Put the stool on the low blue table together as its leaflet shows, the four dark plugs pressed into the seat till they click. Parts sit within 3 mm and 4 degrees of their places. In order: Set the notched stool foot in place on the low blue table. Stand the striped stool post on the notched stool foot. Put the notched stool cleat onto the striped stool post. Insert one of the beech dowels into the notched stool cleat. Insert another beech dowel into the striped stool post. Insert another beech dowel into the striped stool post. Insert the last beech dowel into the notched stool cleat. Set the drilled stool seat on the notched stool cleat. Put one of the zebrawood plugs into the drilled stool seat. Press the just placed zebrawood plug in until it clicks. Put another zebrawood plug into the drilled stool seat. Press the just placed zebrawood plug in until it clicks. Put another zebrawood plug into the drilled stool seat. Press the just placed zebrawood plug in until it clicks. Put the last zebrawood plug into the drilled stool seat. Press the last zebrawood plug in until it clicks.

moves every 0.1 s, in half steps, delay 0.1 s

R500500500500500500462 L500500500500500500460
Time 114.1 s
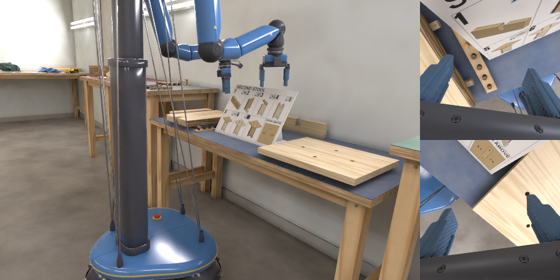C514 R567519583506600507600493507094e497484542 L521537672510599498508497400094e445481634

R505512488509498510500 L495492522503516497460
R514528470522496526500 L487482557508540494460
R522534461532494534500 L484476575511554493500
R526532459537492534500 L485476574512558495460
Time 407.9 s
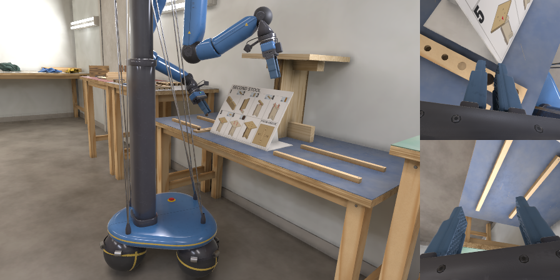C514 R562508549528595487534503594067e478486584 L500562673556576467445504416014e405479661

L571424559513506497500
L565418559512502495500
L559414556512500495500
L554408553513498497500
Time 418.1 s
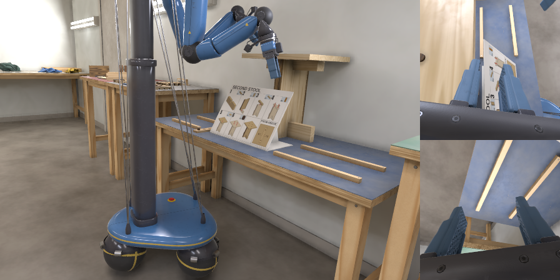C514 R562508549528595487534503594067e478486584 L552475634549564441414522453028e459484675

L410576498502510501500
L420584505503506504500
L430592515501502507500
L438596521500500509500
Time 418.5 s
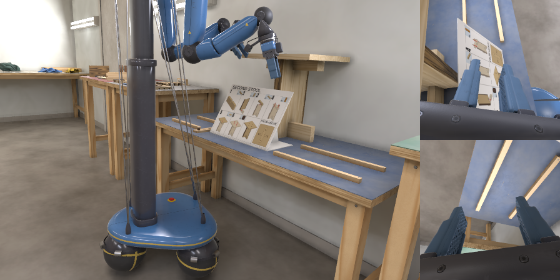C514 R562508549528595487534503594067e478486584 L534493635544566440412520458028e436486677

L442600523500498509500
L447600527500494509500
L447598530500492509500
L447596530499490511500
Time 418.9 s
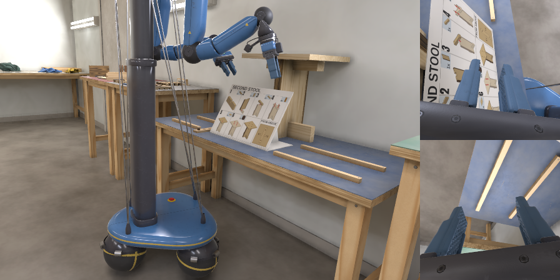C514 R562508549528595487534503594067e478486584 L522515641542569441412514455028e418484678

L447598532499486511500
L446598533500484509500
L445594535500484509500
L441592533498482508500
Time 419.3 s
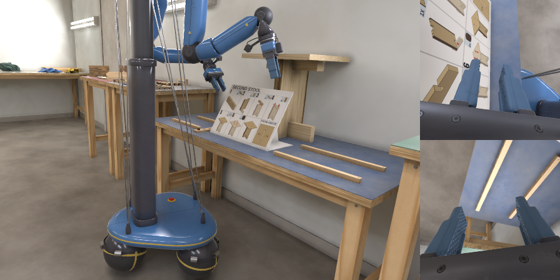C514 R562508549528595487534503594067e478486584 L510537648543572445417507445028e406481675

L439590533498478508500
L435588533501476507500
L431586531501474507500
L430586530501472507500
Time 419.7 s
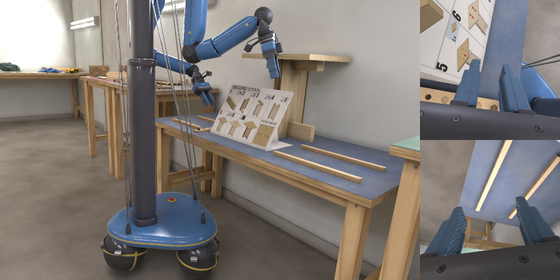C514 R562508549528595487534503594067e478486584 L495557655548574452428502431028e398477669

L437582525503474508500
L447576516503478508500
L473566505502486505500
L500556496502494501500
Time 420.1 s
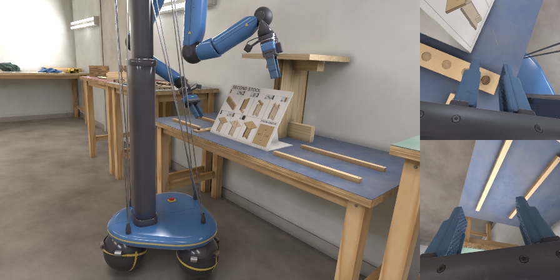C514 R562508549528595487534503594067e478486584 L484574659551576461440500420028e396476666

L509544495
L505530498
L501514498
hold
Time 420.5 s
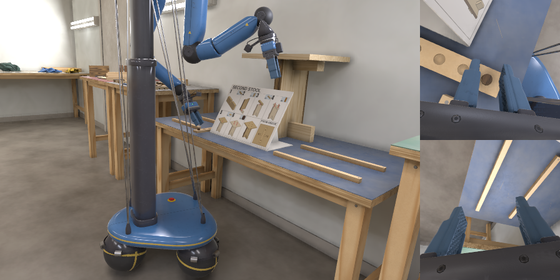C514 R562508550528595487534503594067e478486584 L486581658552576462441500420028e401478671

L498500499
hold
L500502500
L502508501
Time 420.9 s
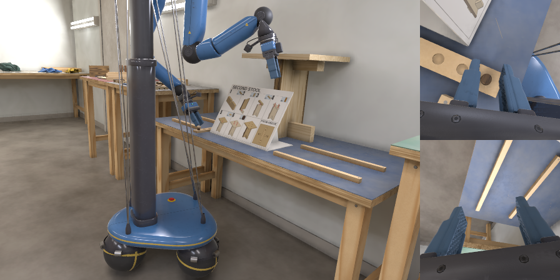C514 R562508549528595487534503594067e478486584 L486581658552577462441500420028e401478671

L502514501497500501500
L502516501496500500500
L502516501496500498472
hold
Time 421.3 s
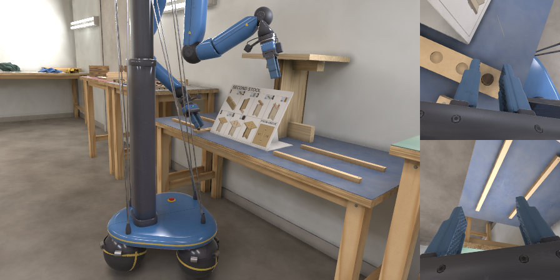C514 R562508549528595487534503594067e478486584 L486585658552575460441499420028e404480669

L500502500
hold
hold
hold
